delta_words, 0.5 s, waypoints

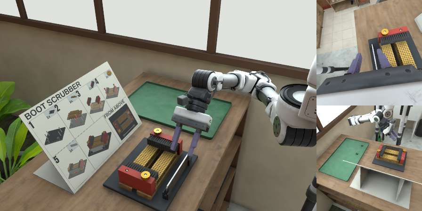R 62 577 626, -33 71 -61, -88 0 48, 45. Base. Camera 729, -1 55 83, 100 2 0

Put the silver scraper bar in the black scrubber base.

R right 17 up 71 near 3 tipnear 9 tipleft 5 open 14 B500500500
